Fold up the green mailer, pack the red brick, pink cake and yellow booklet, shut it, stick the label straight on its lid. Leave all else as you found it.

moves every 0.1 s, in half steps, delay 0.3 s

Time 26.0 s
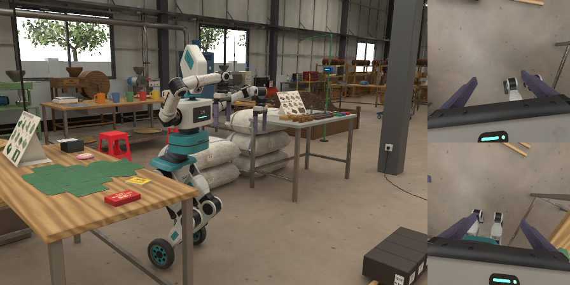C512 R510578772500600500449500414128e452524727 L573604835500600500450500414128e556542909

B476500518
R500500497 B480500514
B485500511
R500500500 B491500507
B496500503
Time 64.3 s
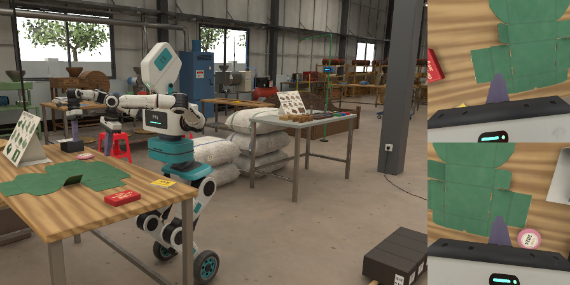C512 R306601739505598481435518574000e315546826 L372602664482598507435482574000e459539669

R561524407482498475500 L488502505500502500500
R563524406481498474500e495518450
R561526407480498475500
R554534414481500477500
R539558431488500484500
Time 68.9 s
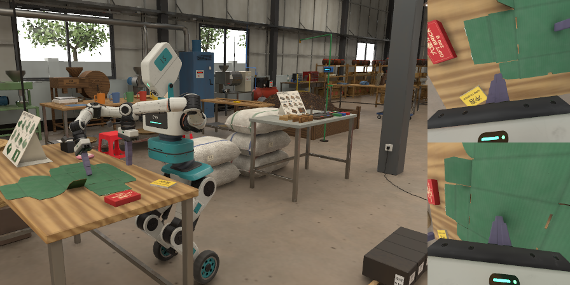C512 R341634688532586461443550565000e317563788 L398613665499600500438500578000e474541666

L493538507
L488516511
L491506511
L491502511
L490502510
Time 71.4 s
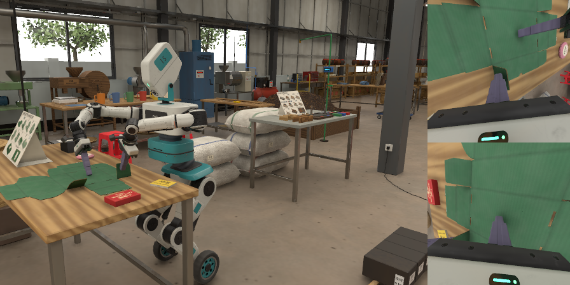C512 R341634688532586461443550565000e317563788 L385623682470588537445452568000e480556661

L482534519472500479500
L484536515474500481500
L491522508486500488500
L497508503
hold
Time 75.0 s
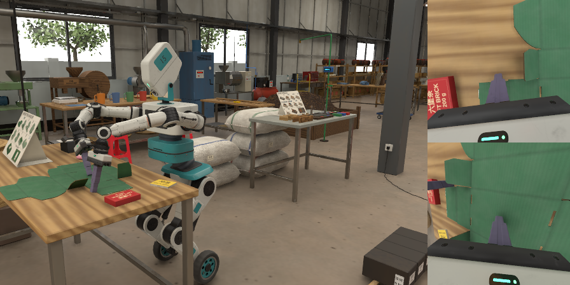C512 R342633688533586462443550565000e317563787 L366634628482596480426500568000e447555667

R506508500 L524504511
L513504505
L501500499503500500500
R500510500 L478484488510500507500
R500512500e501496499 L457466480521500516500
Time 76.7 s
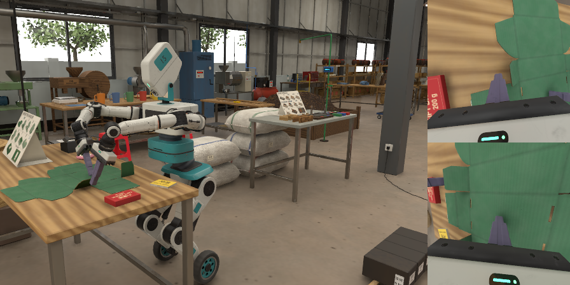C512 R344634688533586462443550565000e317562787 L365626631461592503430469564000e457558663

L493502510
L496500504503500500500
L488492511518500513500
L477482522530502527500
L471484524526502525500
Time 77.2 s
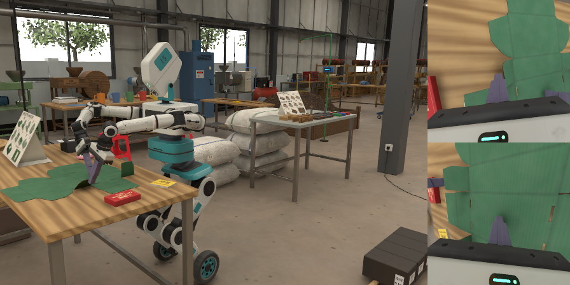C512 R344634688533586462443551565000e317562787 L361626635462592505431468565000e455558664

L465490530518500516500
L465494530510500507500
L469496529501500501500
L469500529492500494500e474478510
L468506527485500487500e463468518
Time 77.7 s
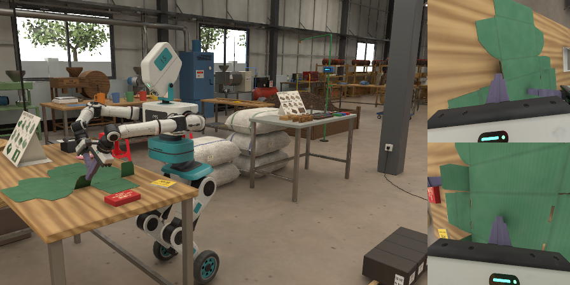C512 R344634688533586462443550565000e317562787 L355623641447582522438446557000e456564662

L468512527479498481500
L472518526477498478500
L475522523475500476500
L475528520475500476500
L478534518474500475500
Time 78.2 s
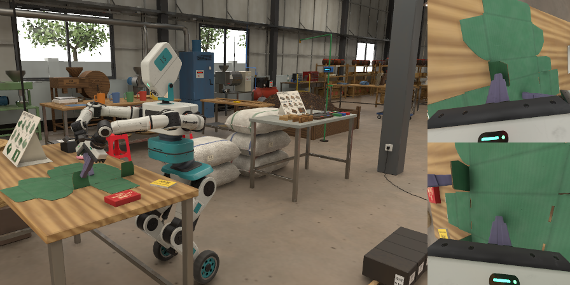C512 R344634688533586462443550565000e317562787 L347623649454588513434456561000e448558666

L483536514475500476500
L488524508485500487500
hold
hold
hold
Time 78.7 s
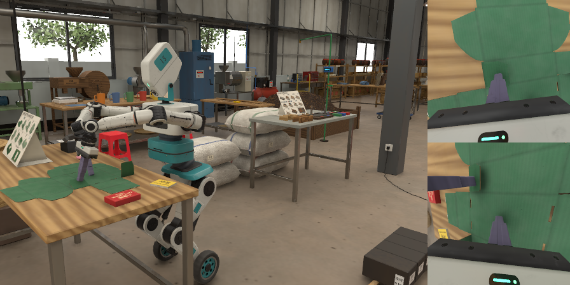C512 R344634688533586462443551565000e317562787 L341631654476597491427488568000e429555678

hold
hold
hold
L500504500
hold
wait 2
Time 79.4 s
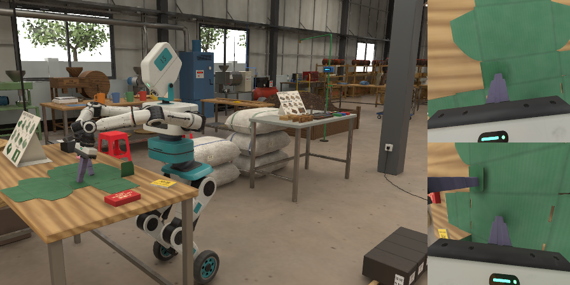C512 R344634688533586462443551565000e317562787 L340632655477597489427491568000e428555679

L522466480493498493500
L547432462492498486500
L564424465512502486500
R501508501 L569438480536504491500
R498480510503500503500 L565454502541504497500
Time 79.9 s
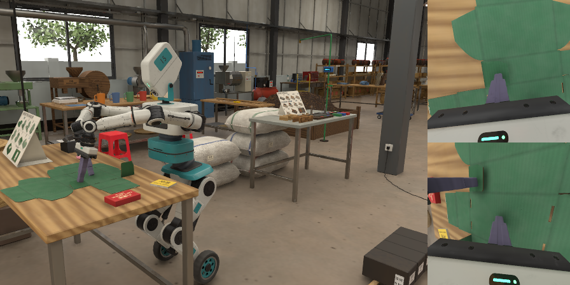C512 R344634688533586462443551565000e317562787 L342629653479597487427494568000e429553679

R493454525504498504500 L551468532537502504500
R481456556510496510500 L532484566528502510500e566486468
R470482585516496515500 L514502591521502513500e569486471
R467498596518496516500 L495522595516500515500e553498478
R464500599519494518500 L477534587515498516500
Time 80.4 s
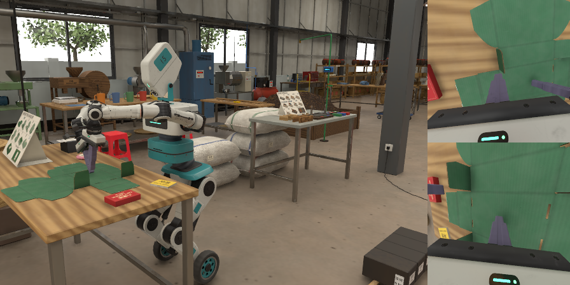C512 R343629690532587463442549565000e317559789 L359613651484598512428480567000e439550672

R464500599521494516500 L461548575516500515500
R465502601521496516500e497476552 L448556565515500513500
R464502602519496518500e500476552 L446560556512500513500
R464500602519494518500e501480554 L452560548511500512500
R465502598521494516500 L469554529507500507500
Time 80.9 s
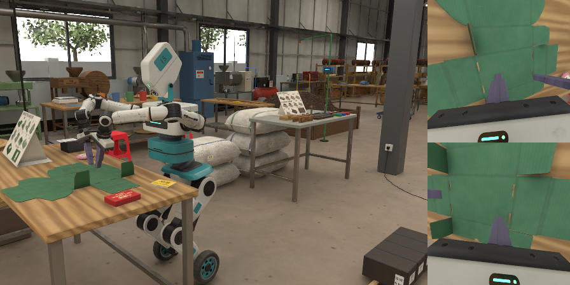C512 R335626713520595477434530569000e314551804 L357618673472592525432462563000e450551667

R468508589521494516500 L487544509
R479530566514496512500 L497526500
R490550539508498506500 L501518499500500500500
R494540517506500503500
hold
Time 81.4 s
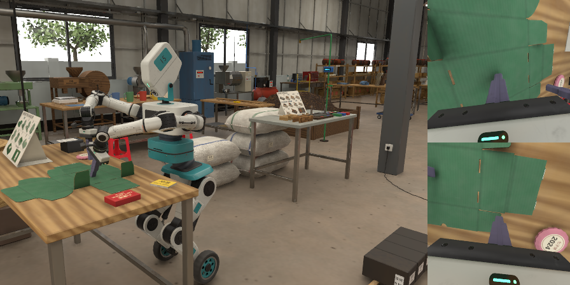C512 R325627742503600496427505568000e314547818 L346633685463587534436450559000e444561667

R500502500
hold
hold
hold
R497502497
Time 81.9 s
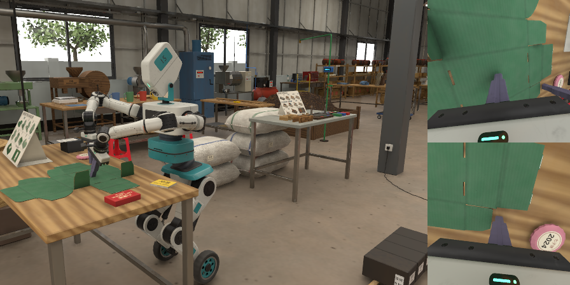C512 R324634748500600500427500568000e313549820 L346634685462586534437449558000e444562667

hold
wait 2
R503504494
R506506489
R508504488
R509502489
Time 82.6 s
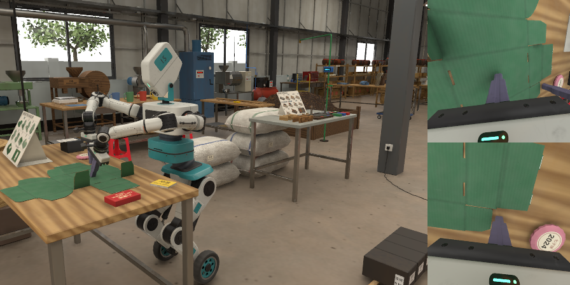C512 R323634747500600500427500568000e313549820 L346634685462586534437449558000e444562667

hold
R502500496499498499500
R503492494493498493500e501498518
R503482494485500484500
R506474492480500478500
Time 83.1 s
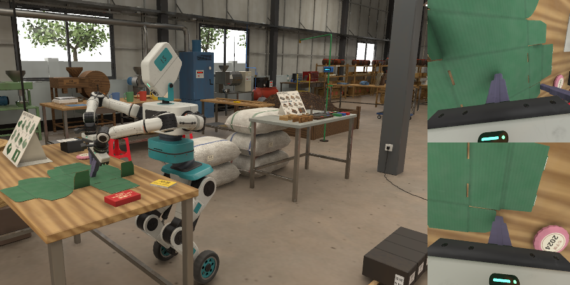C512 R325635745499600500427500568000e313549817 L346634685462586534437449558000e444562667

R509468489475500474500
R515468484474500472500
R519470479474500472500
R526476473474500472500
R532484467474500472500
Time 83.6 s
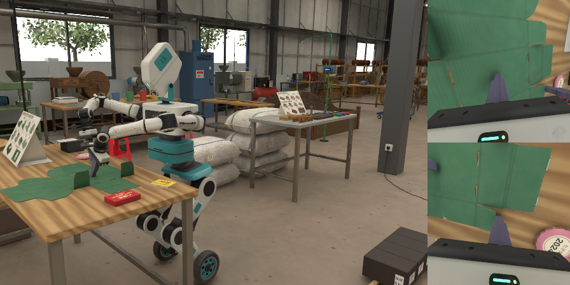C512 R326629744517597484428523566000e313552827 L346634685462586534437449558000e445562667

R537492463478500477500
R538500459485500484500e497506494
R538506459492500491500
R532496467497500497500
R529498473505500506500
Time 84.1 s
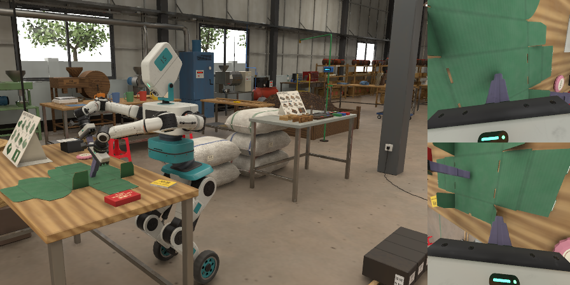C512 R334622738538586465437552558000e313559836 L346633684462586533437450559000e445562667

R529504473512500513500
R529510473518500519500
R526518473522500523500
R525524474523500525500e518450407
R522528477523500525500
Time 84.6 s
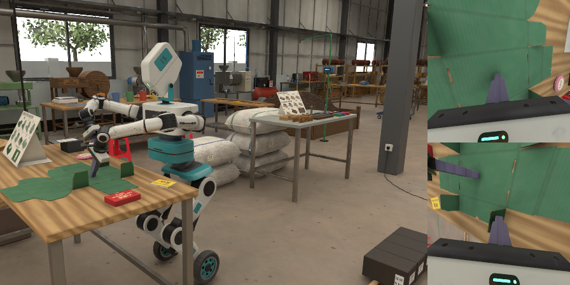C512 R343623729533589469434546560000e312555826 L346634684462586534437449558000e445562667

R521532481523500525500
R516536485522500523500
R507524490512500513500
R502508496503500503500
hold
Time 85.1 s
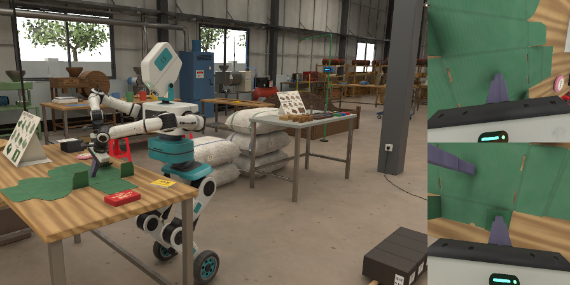C512 R349630723510599490427514567000e318543800 L346634684462586534437449558000e445561667

hold
R478466515507502507500
R455434531514506512500
R434434534510506507500e503470538
R418456532503502503500e491488552
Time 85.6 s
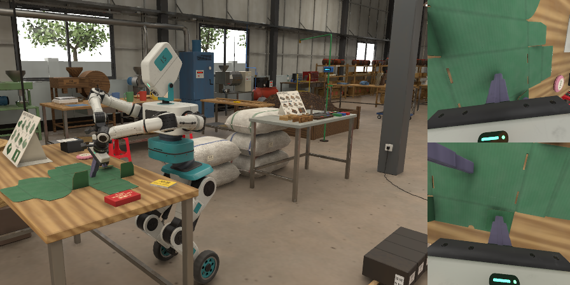C512 R350631723505600495427508568000e320542793 L346634684462586534437449558000e445561667

R409474519500500503500e487502545
R405486501497500506500e491508525
R405498477494500508500
R405508457491500511500
R406512446490500512500
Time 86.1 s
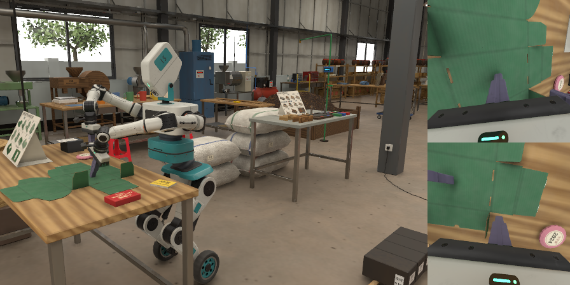C512 R332618730500600499429501570000e320537804 L346634684462586534437449558000e445561667

R406512443488500511500
R404514441488500511500e501520463
R406514443488500514500
R420518449488500511500
R438524457488500508500
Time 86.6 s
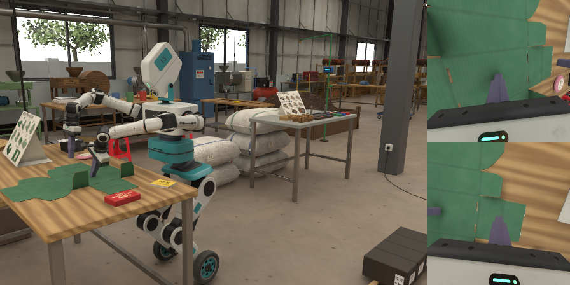C512 R303619718491599490429501570000e318543800 L346634684462586534437449558000e445561667

R460530469490500504500
R482536478490500498500
R495542486490500495500
R500542492493500496500
R502526496
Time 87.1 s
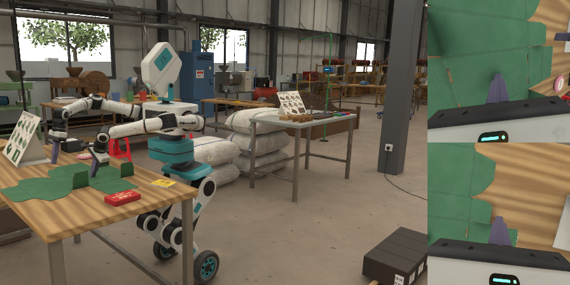C512 R286626707485597481429503570000e318550791 L346634684462586534437449558000e445561667

R500508497499500499500
hold
hold
R506502495
R510502490
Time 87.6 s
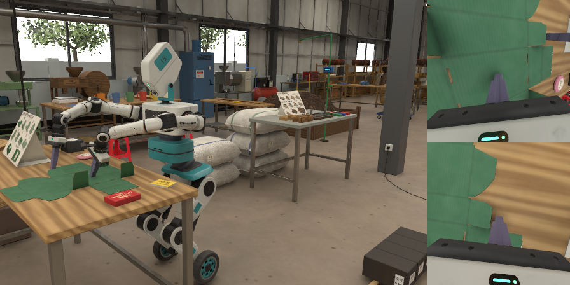C512 R286632706488597477429508570000e317555792 L346634684462586534437449558000e445561667

R510502488
R509502489
hold
R503500497497500497500
R504486496488500487500
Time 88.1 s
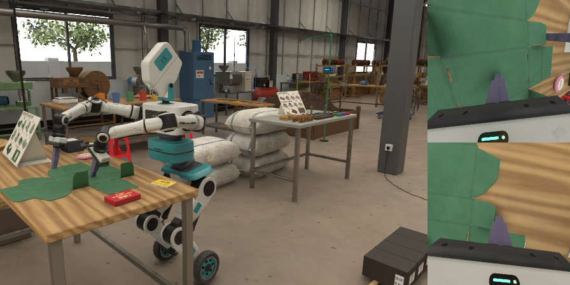C512 R288632704488597477429508570000e317555790 L346634684462586534437449558000e445561667

R507472493478498474500
R510468488476498471500
R515470484476500471500
R522478477476500471500
R525486471477498472500
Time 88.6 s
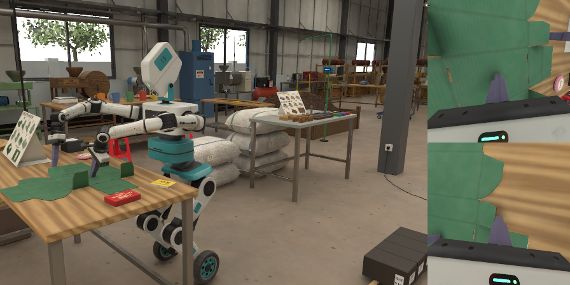C512 R290628703500594467430524568000e315556794 L346634684462586534437449558000e445561667

R529490467481498477500e497518497
R531494466488498484500
R532496467493500493500
R529498470
R528500471505500506500
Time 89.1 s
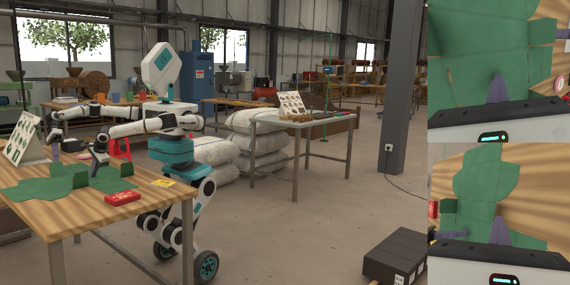C512 R296622696523583449439553559000e313563798 L346634684462586534437449558000e445561667

R529506470512500516500
R528512471518502522500
R526518473520502525500
R525524474522502526500
R522528477525500526500
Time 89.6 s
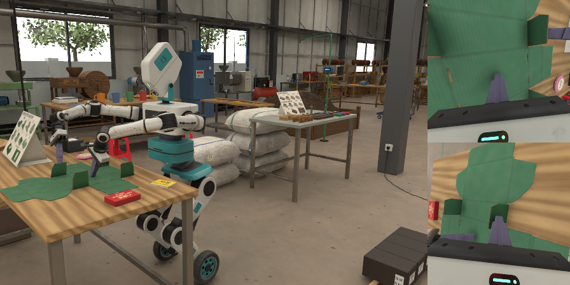C512 R305622687517586452436547561000e315560792 L346634684462586534437449558000e445561667

R516532479525500526500
R513536482522500526500
R507524490512500516500
hold
R497502500
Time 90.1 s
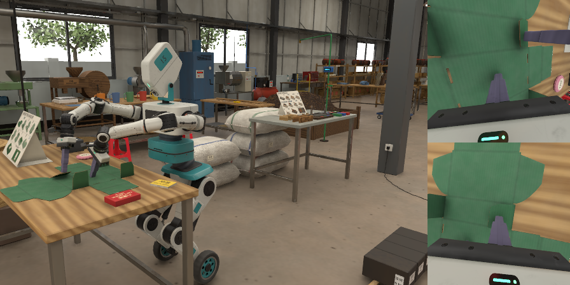C512 R311629681493596473429515569000e326554775 L346634684462586534437449558000e445561667

hold
hold
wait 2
R499504499
hold
R499504499
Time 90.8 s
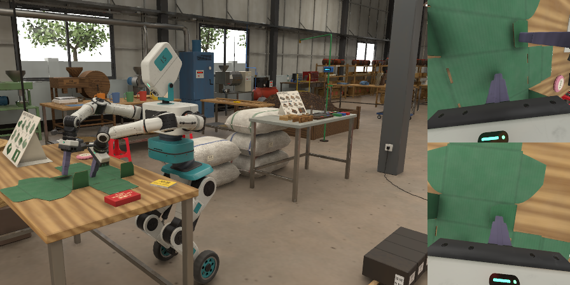C512 R312631681489596476428509569000e329554770 L346634684462586534437449558000e445561667

hold
hold
R478466520508500506500 L498496518500502497500
R457432542515502513500e509452513 L492478535
R449420553510502510500 L484478559500504500500
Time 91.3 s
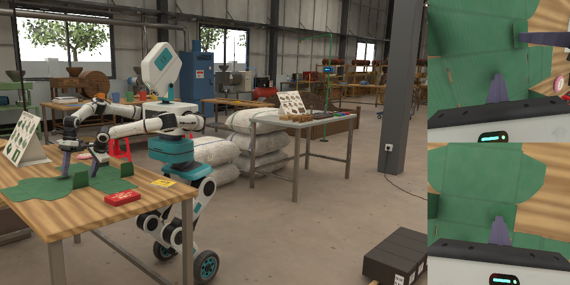C512 R312631680489596476428509569000e329555770 L346634684462586534437449558000e445561667

R451432556503502503540 L479490569500504500500
R457450545499510499540 L481508559e474490516
R471466530497522494540 L489516538500502500500
R488480514495542491540 L497524517
R497490503490560490540 L500530506
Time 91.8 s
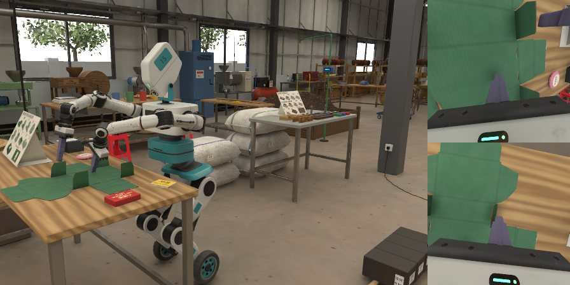C512 R300615693483597482430501571000e328545777 L342631698464587535438450560000e440559669

R500496497490566490540 L500522500
R502498496489568488540 L500522500
R503502494489568488540
R504504493491566487533e513492488
R505504490489566485500
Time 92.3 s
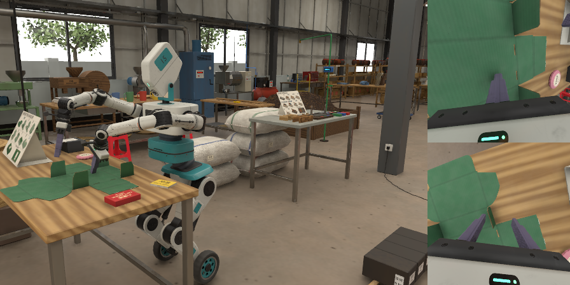C512 R298610695483597483472512595086e327542779 L341634701464586535438449560000e438559671

R505504490488568487500
R506508492489568488500
R506512492489564488500e500508492
R507524490490554490500e496514496
R507540490493544493500
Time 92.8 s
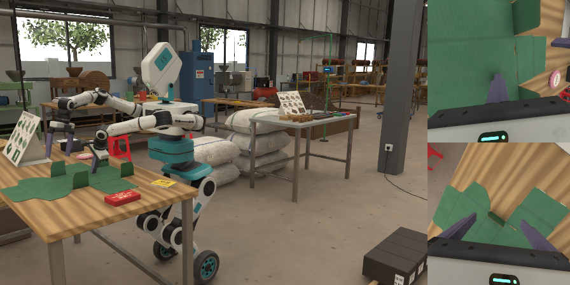C512 R300611693484597484537521590128e330541777 L341634701464586535438449560000e438559670

R512568489497528497500
R515586489500516500500
R509560492
R502520496
hold
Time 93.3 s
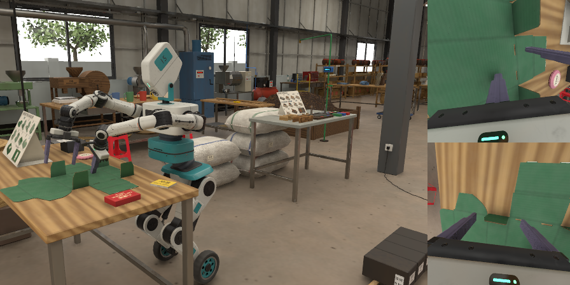C512 R303622691483597485572523566128e330545774 L341634701464586535438449560000e438559670

hold
R497502500
hold
R503502506
R514502517e485496522
R515502519e482498525
R507502507500498497500e491500511
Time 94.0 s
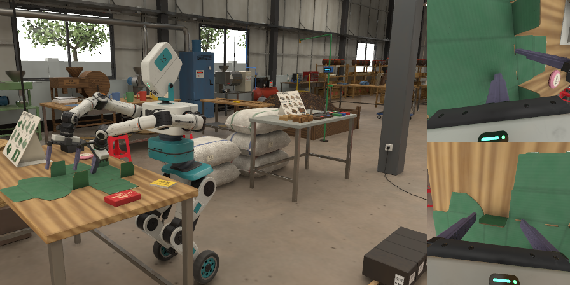C512 R304627690483597485573523565128e330548773 L341634701464586535438449560000e438559670

R508502506
R512496510
R518486516
R523478522506500495500
R526474525510500490500
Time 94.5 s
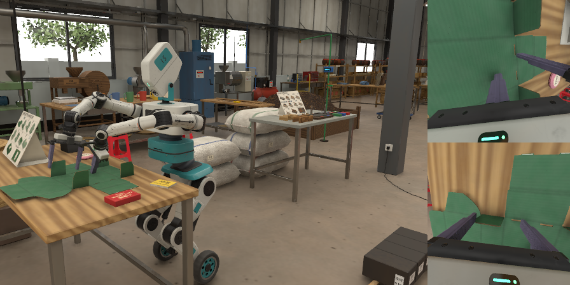C512 R306626693483597484572524565128e327546777 L341634701464586535438449560000e438559670

R529474528515500486500
R531474531515500484500
R533478532516498482500
R531482534516500482500
R533488532516500482500
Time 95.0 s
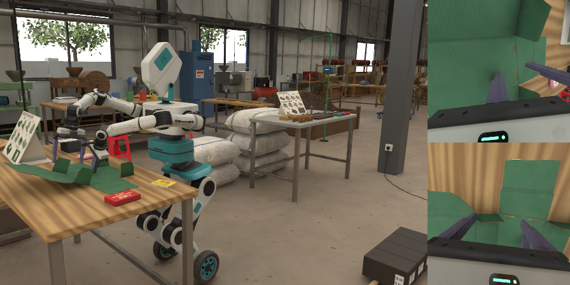C512 R311619698487598488573517566128e327542780 L341634701464586535438449560000e438559670

R533492532516500482500
R533498532516500482500
R530502532516498482500
R530506532516498482500
R530510532516500482500
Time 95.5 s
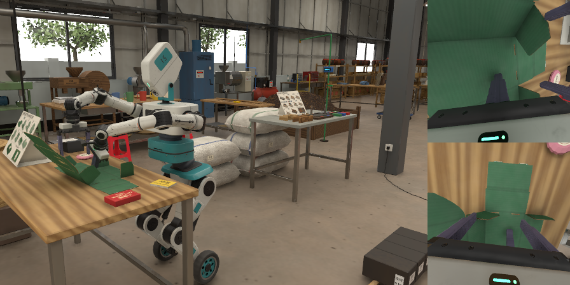C512 R319612706501600500574499567128e328541780 L341634701464586535438449560000e438559670

R529512531518500484500
R523512525516500485500
hold
hold
hold
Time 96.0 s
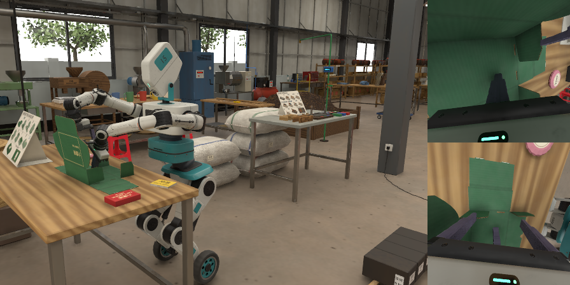C512 R326611713513599511573483566128e327542780 L341634701464586535438449560000e438559670

R501512504 L511482500490496498500
R503514506 L527444500480492499532
R504516507 L546426490472490502500
R504518507 L563436480466490502500e554392520
Re503506492 L576448476460490501500
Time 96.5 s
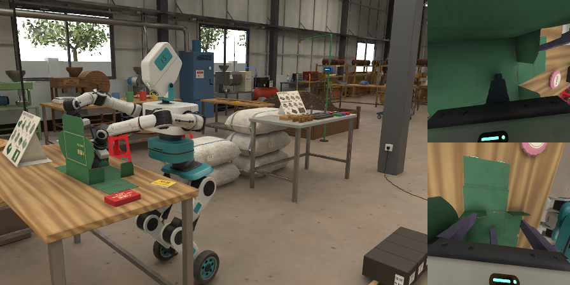C512 R328612715516598514573478565127e327543780 L342632701464587532437451561000e439556671

L583454472456490503500
L587462471456490503500
L589470469457490501500
L589484466457492501500e550454530
L588502465459494503500e542486504
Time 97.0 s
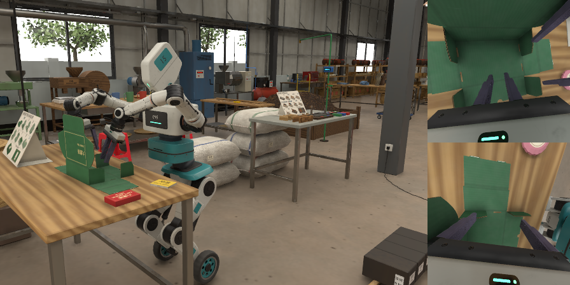C512 R328612715515598513573480566128e327542781 L360615696459591497432472568032e455528677

L573522467466496502500e522506488
L556540475473498500500e496512487
L530560486484498501500e470528479
L513582499e453554462
L503584509e460556460
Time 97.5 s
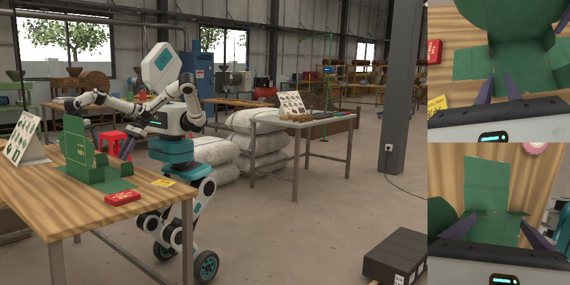C512 R328612715515598513573480566128e327542781 L384613688457582461428495570032e468518683

L490546498e481534477
Le503504494
hold
hold
hold
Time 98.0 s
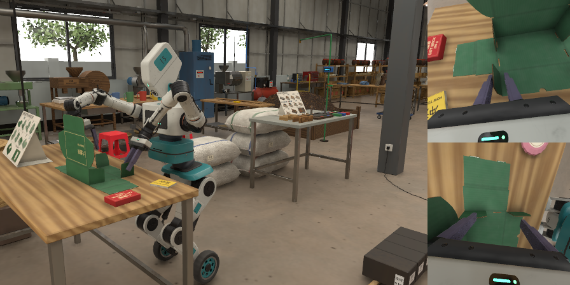C512 R328612715515598513573480565127e327542781 L388625686457578455428500569032e460526677

L497500497
hold
hold
hold
L499500499500500500468
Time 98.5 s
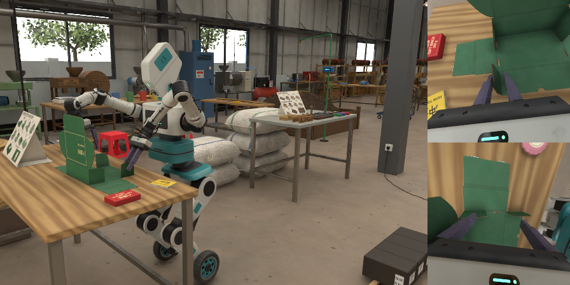C512 R328612715516598513573479565127e327542781 L388625686457579455428500569032e461526677

hold
hold
hold
hold
hold
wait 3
